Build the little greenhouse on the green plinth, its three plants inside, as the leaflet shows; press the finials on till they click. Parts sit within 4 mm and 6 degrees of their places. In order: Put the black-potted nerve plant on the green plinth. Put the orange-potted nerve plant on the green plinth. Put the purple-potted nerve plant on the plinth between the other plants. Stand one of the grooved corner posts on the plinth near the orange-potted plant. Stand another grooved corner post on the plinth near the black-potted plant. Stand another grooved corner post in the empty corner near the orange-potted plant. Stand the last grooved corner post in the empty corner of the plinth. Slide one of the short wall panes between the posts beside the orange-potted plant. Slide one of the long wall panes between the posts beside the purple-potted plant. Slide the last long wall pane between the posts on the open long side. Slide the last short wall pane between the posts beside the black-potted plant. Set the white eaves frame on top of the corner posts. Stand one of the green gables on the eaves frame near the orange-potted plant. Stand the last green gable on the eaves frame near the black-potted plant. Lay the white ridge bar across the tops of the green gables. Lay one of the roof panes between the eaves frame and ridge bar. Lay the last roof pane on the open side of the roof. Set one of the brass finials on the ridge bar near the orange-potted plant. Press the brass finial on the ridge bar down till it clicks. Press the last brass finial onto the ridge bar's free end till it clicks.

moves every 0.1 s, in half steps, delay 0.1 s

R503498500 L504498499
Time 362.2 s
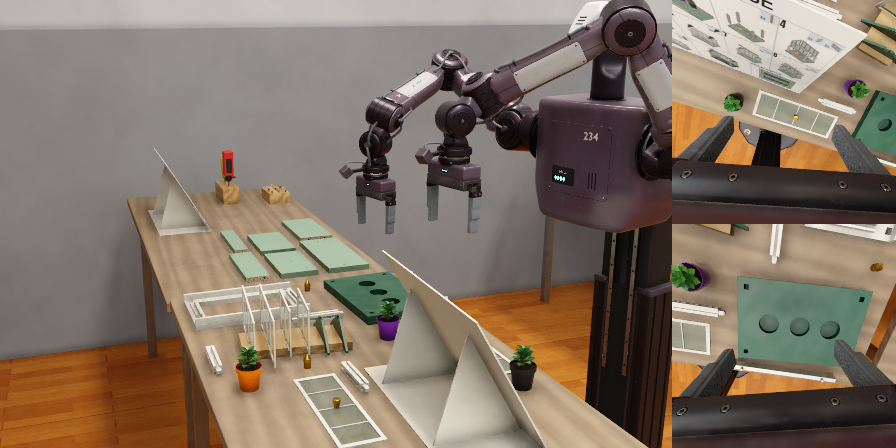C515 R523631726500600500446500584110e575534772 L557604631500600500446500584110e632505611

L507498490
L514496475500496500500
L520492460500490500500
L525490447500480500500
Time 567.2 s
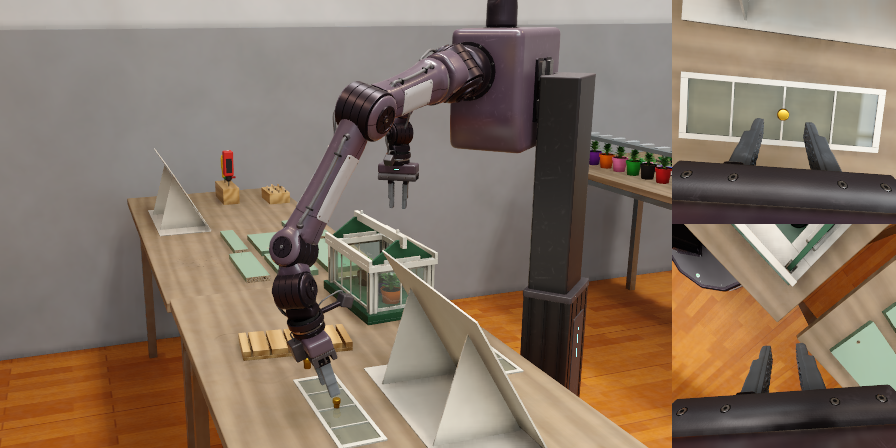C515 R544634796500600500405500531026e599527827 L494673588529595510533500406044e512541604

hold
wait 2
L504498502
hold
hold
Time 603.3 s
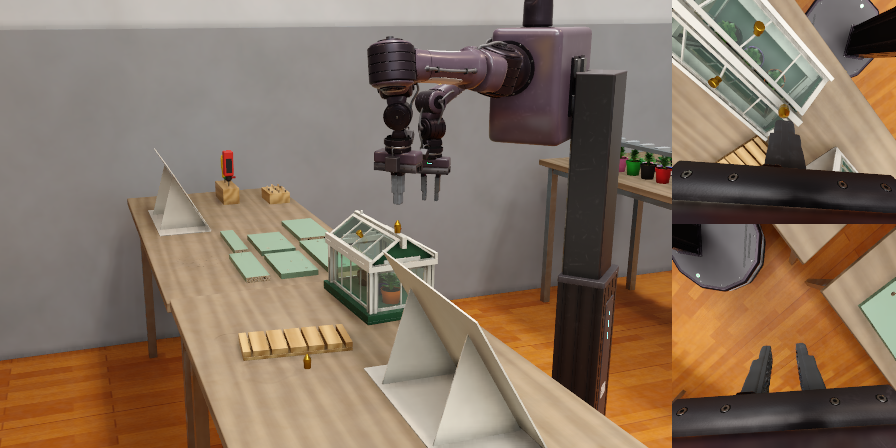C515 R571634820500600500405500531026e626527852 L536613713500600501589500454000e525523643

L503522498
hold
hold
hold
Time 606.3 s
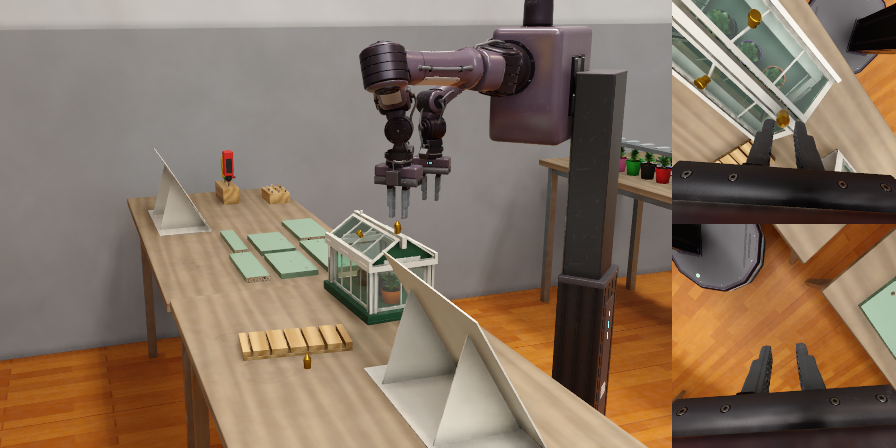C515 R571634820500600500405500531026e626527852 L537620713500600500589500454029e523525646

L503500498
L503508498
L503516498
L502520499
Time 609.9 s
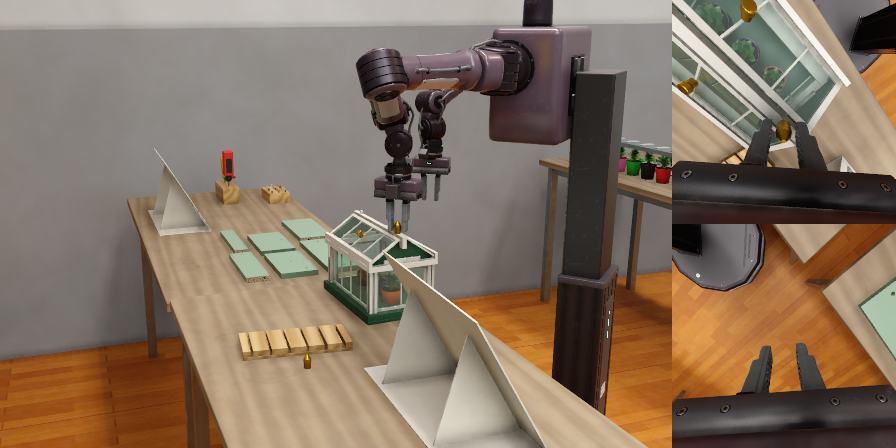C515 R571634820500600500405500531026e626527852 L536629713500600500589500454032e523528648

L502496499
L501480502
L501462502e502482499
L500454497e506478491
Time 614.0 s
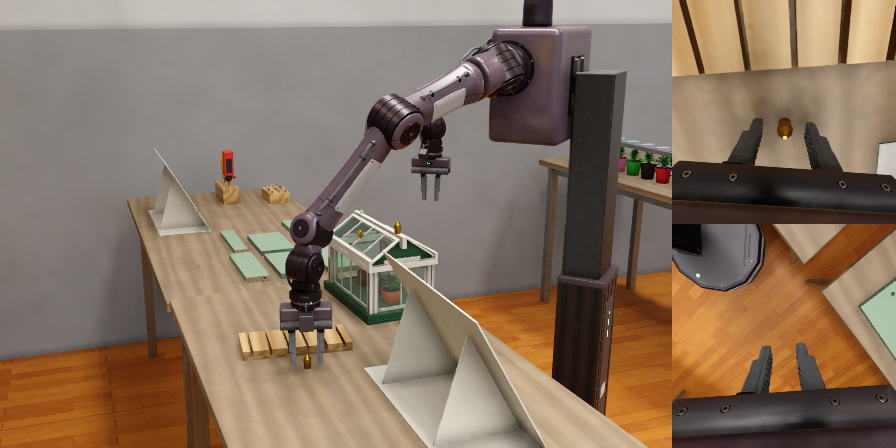C515 R570634820500600500405500531026e626527852 L481682636500600500600500505046e529553644

L503502500
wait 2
L504498502500500500460
L503498500500500500460
L503498500500500500460
hold
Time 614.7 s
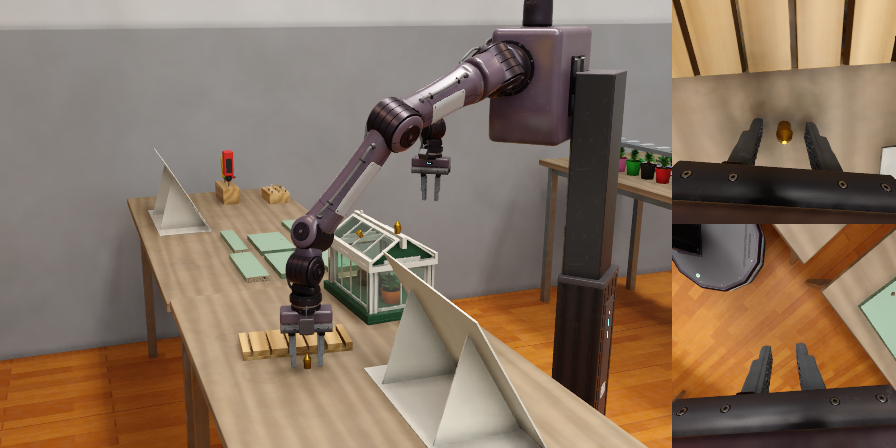C515 R570634820500600500405500531026e626527852 L481683636500600500600500505046e529553645

hold
L503496500500500500468
hold
hold
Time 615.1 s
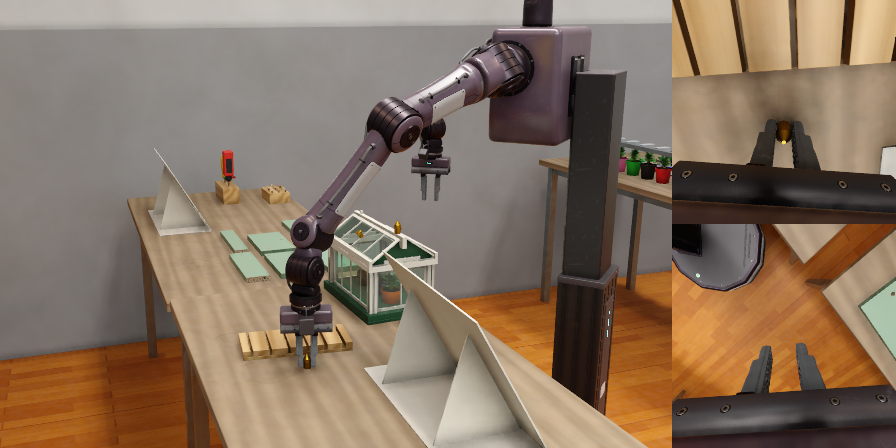C515 R570634820500600500405500531026e626527852 L481683636500600500600499505016e529553645

L503490500
L503478500
L501468512
L496460528498502501500
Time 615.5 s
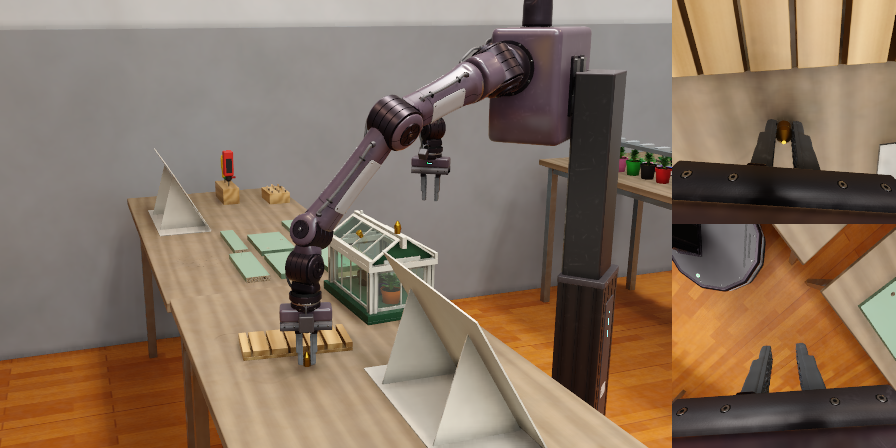C515 R570634820500600500405500531026e626527852 L481680636500600500600500505016e529550642

L495454551500508500500
L497452574500516500500
L501450589500522500500
L506450595500526500500
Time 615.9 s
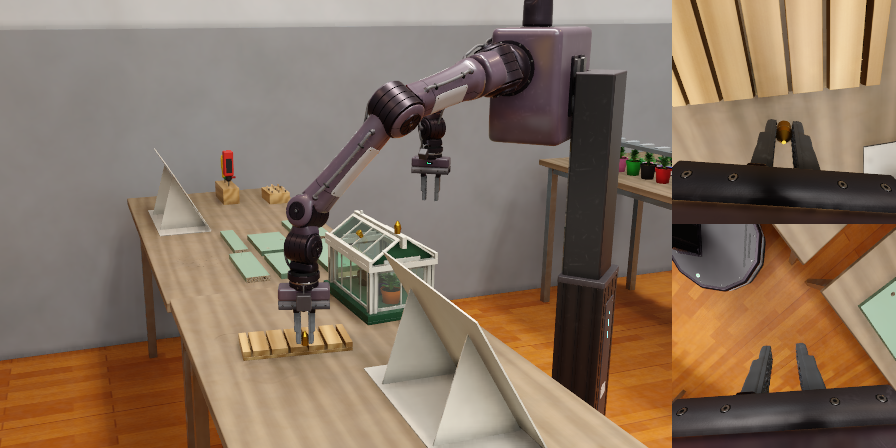C515 R570634820500600500405500531026e626527852 L480670649500600500600500496016e529542640

L511450596500528500500e489476508
L516452595500530500500e488480511
L520452595500530500500e486482515
L524452594500530500500
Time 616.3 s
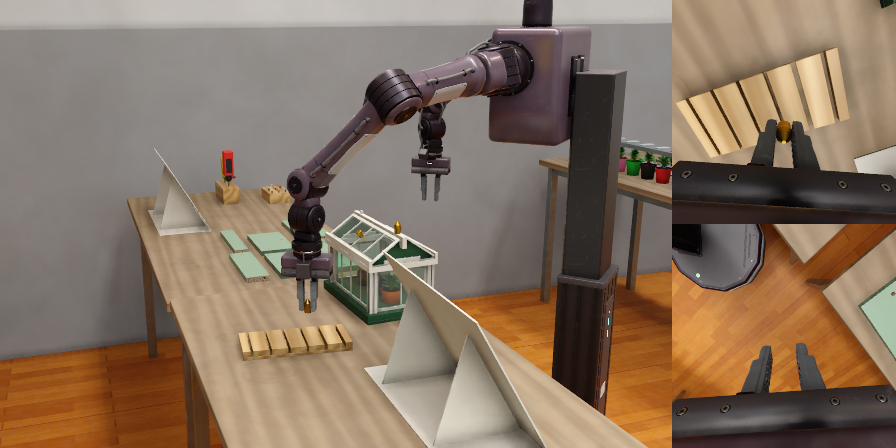C515 R570634820500600500405500531026e626527852 L481661668499600500597500477016e528538640

L526452595500530500500
L530452595500530497500
L532450593502530499500
L532452593500530500500
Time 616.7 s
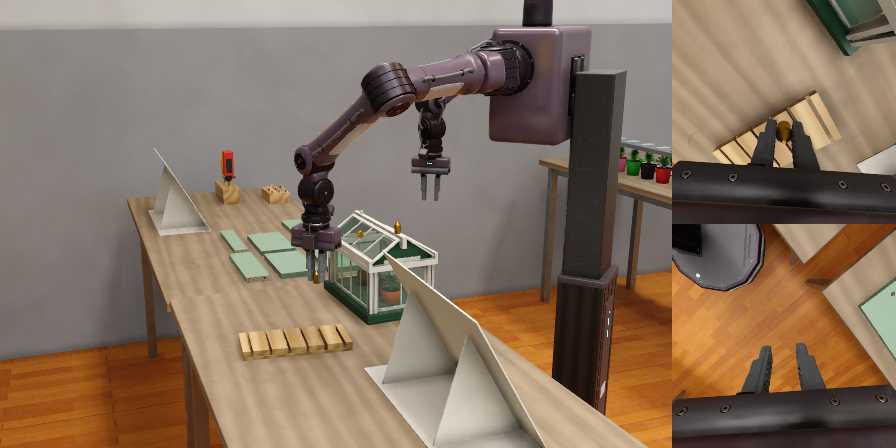C515 R570634820500600500405500531026e626527852 L487650689500600500589500455016e525535644

L533454592500530500500e473486545
L535454591500528500500e472484550
L537454590500528500500e473488555
L538454591500530500500e472486563
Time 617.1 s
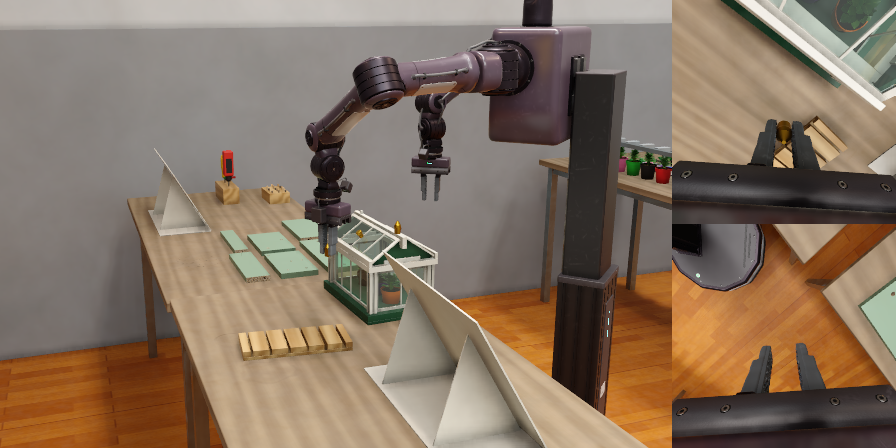C515 R570634820500600500405500531026e626527852 L494640709500600500577500436016e521532651

L541456592500530500500
L541458592500530500500
L541460592500530500500
L543462592500530500500
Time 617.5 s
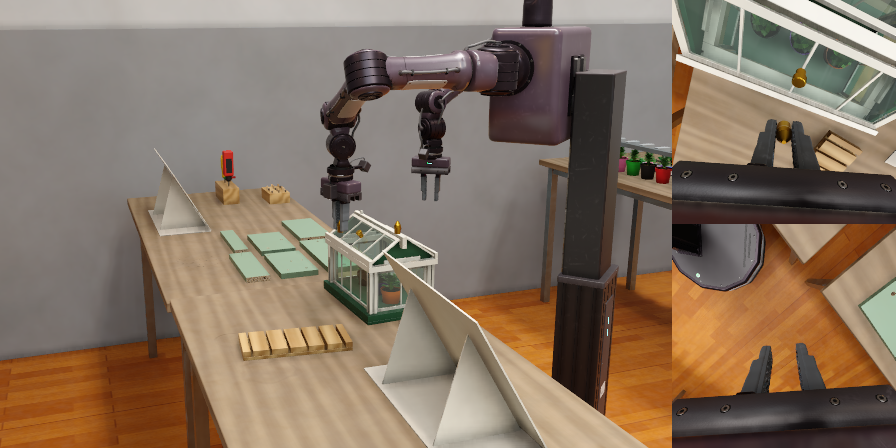C515 R571634820500600500405500531026e626527852 L502631730499600500559500420016e516529665

L542464591500528500500
L538468589502524499500
L535476581502516499500e500490584
L529484570500508500500e503478578
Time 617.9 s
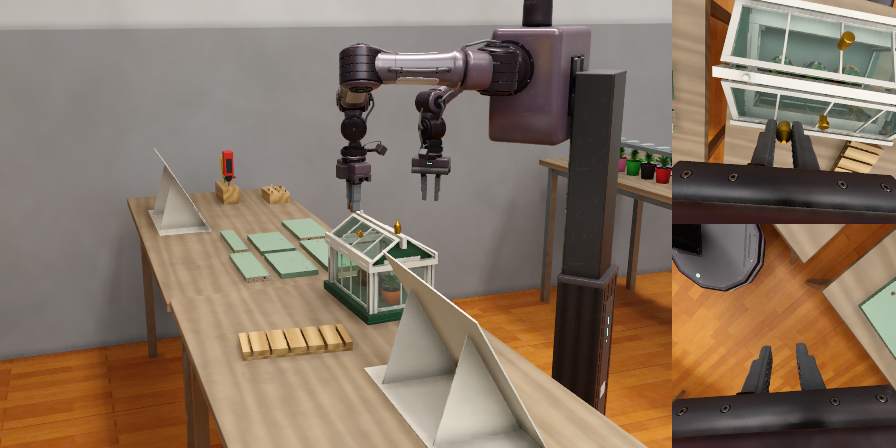C515 R571634820500600500405500531026e626527852 L512622753500600500540500408016e513526686

L522494553500504500500e506478565
L516502535
L510512517
L505516506
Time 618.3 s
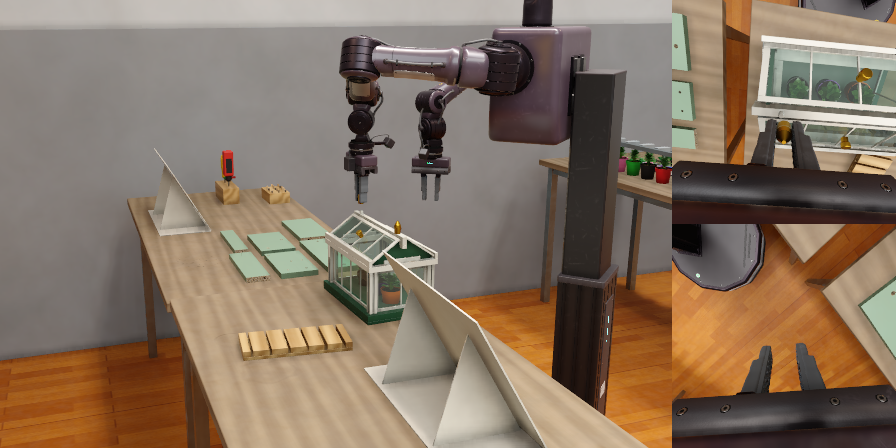C515 R571634820500600500405500531026e626527852 L516622764500600500537500407016e514524696

L500514497
hold
L500500497
hold
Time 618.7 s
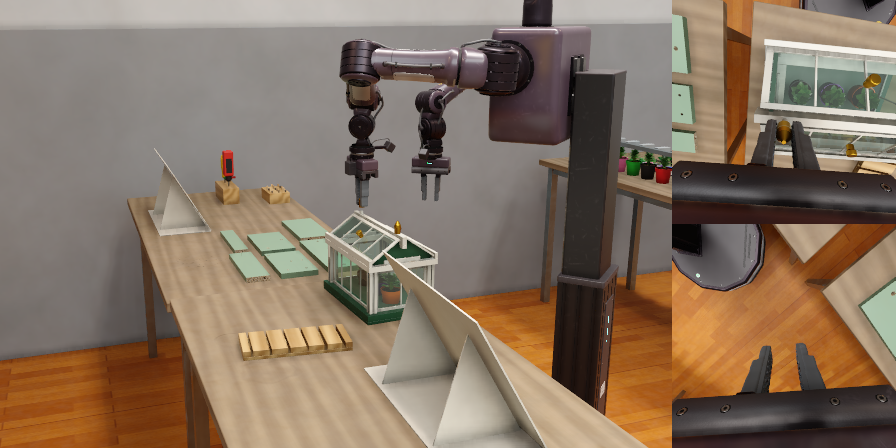C515 R571634820500600500405500531026e626527852 L516624765500600500537500407016e514525697

hold
hold
hold
L501498494
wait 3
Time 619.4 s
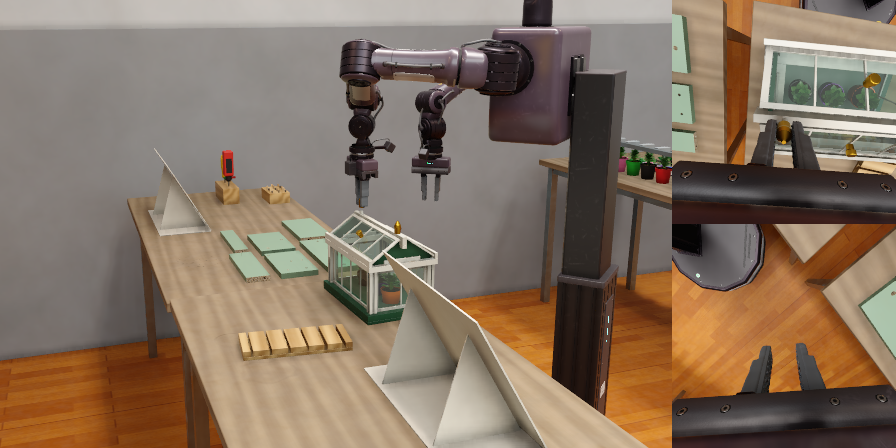C515 R571634820500600500405500531026e626527852 L516624764500600500537500407016e514525697

L500502497
L501506494502500499500
L501510494
L502510496
L502508499
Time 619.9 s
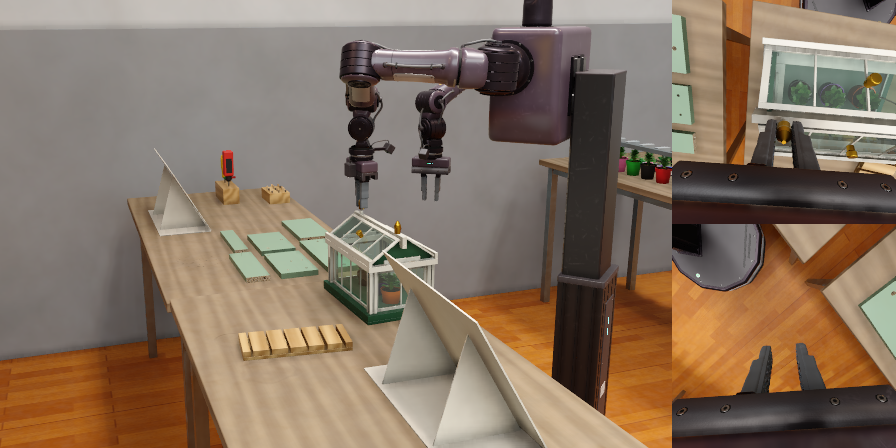C515 R571634820500600500405500531026e626527852 L516626764501600500537500407016e514526696

L502508499
L502508496
L502508496
hold
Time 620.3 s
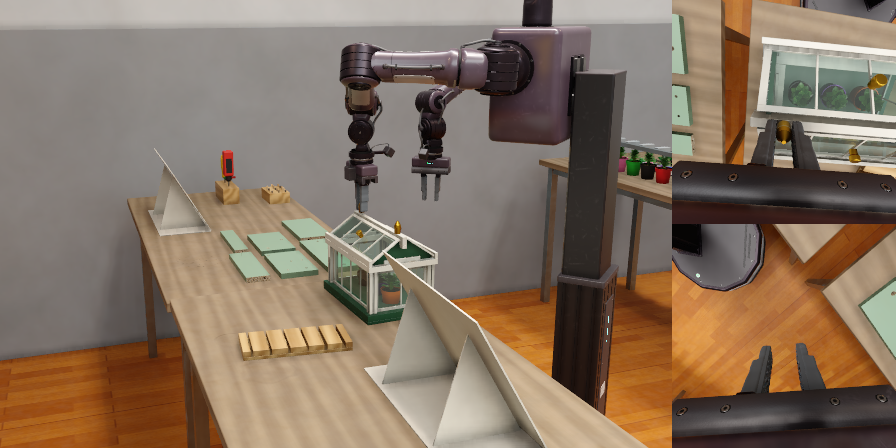C515 R571634820500600500405500531026e626527852 L516628764501600500537500407016e514527696

hold
L502504499
L502508499
L503512498
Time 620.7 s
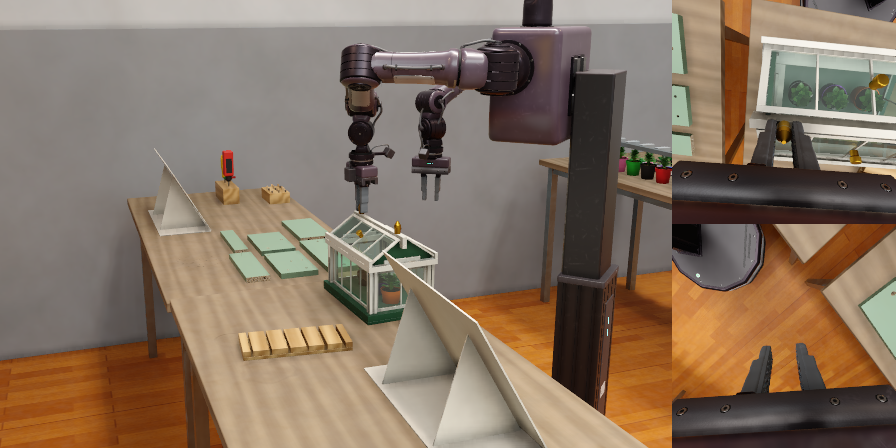C515 R571634820500600500405500531026e626527852 L516629764501600501537500407016e514527697

L502518496
L502522496
L502522496
L502522496
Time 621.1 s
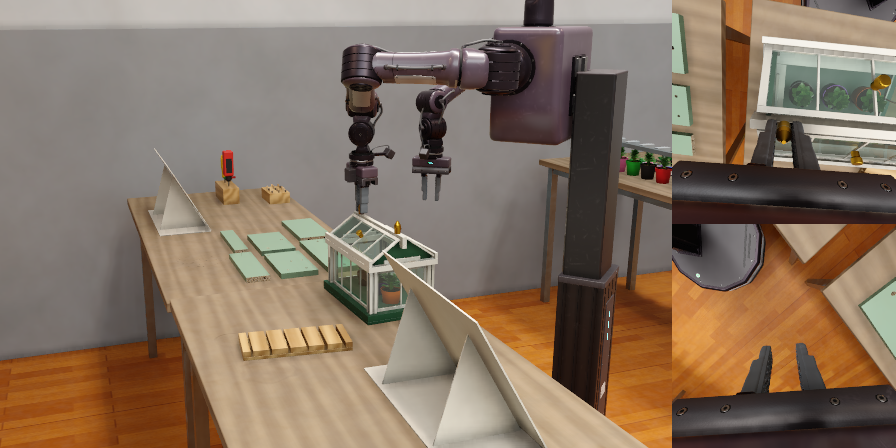C515 R571634820500600500405500531026e626527852 L516629764500600501537501407016e514528697

hold
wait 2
L502512496
L502506496
L502500496
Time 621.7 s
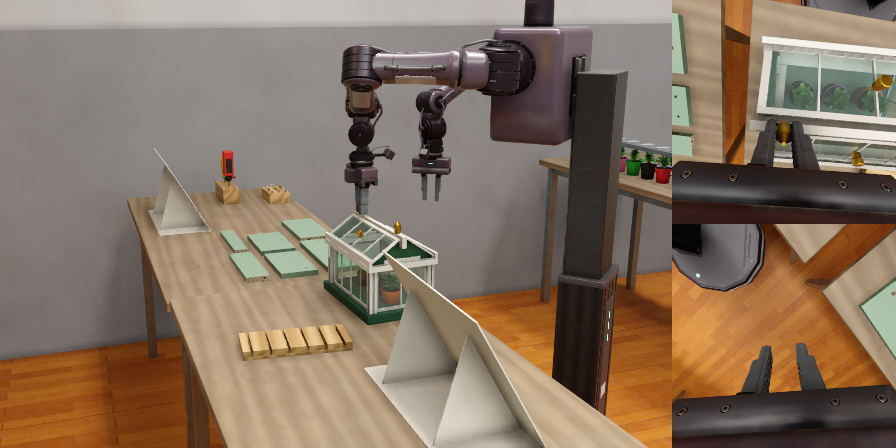C515 R571634820500600500405500531026e625527852 L516630764500600501537501407016e514528697

L504496495
L504494495
L502492496
hold
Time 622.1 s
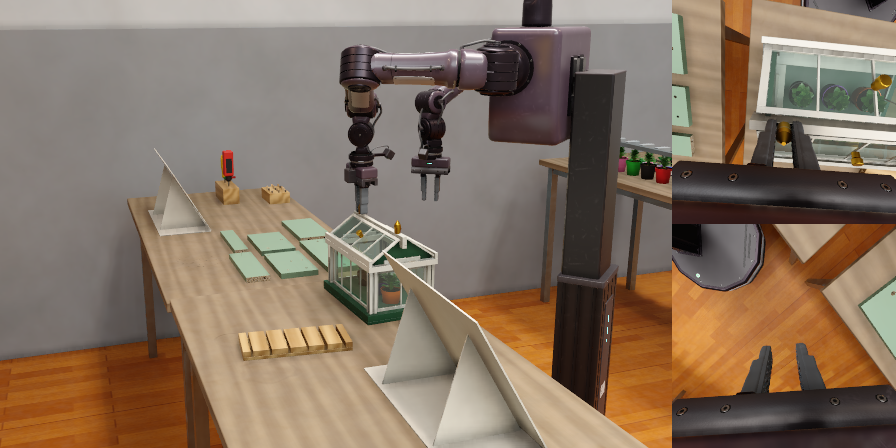C515 R570634820500600500405500531026e626527852 L516629764501600501537501407016e514528696

hold
hold
hold
L502502499
L502506499500500500516
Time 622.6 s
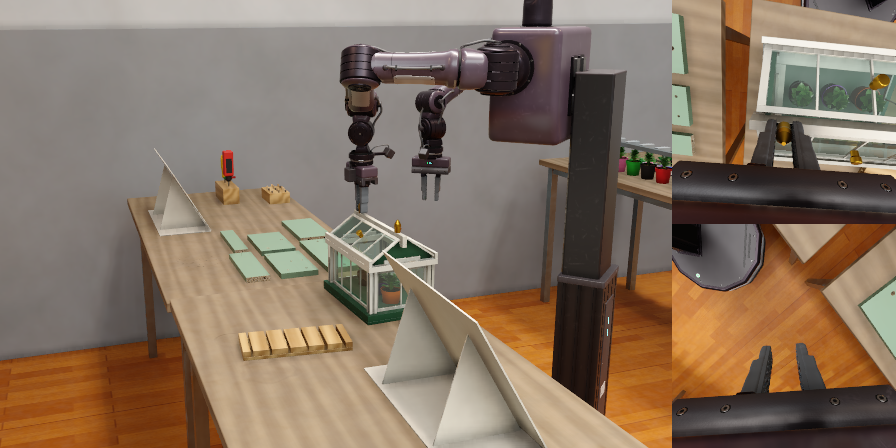C515 R571634820500600500405500531026e626527852 L516629764501600501537501407016e514528696

L503504498
hold
hold
hold
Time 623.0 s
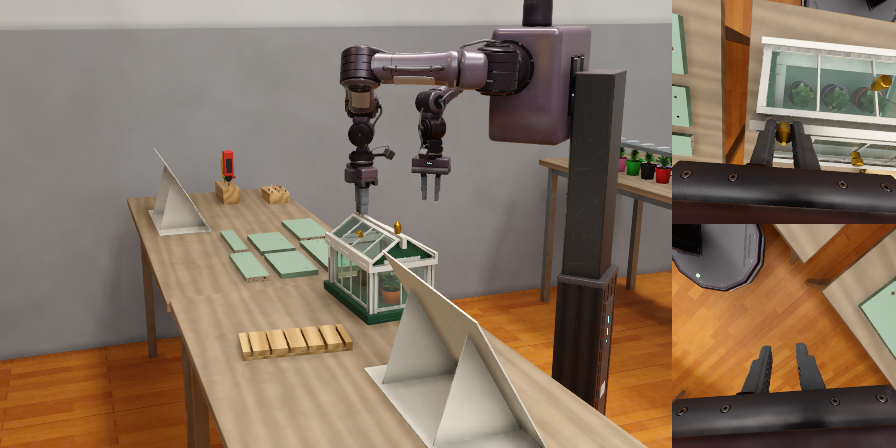C515 R571634820500600500405500531026e626527852 L516630764501600501537501407024e514528696

hold
L502496499
L500480497
L502460496
L502448493e501470494
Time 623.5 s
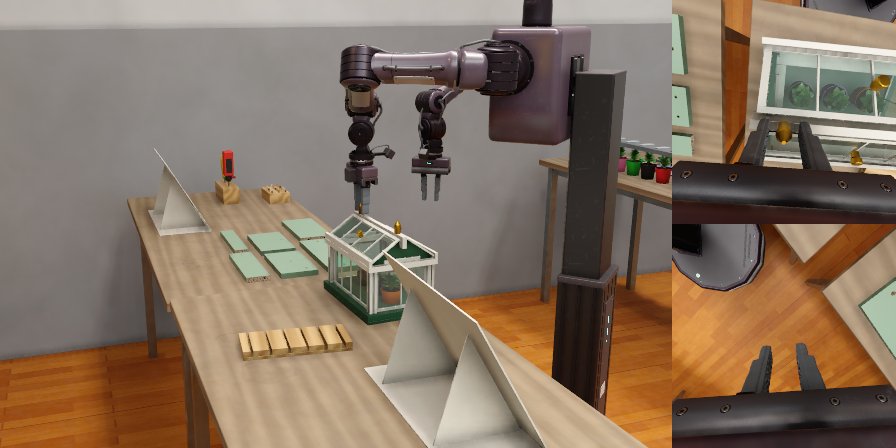C515 R571634820500600500405500531026e626527852 L516627764501600501537501407032e514526695

L501440492500500500526
L504430475e502452476
L505420456500500500540e505436456
L505418439499500498540e511428444
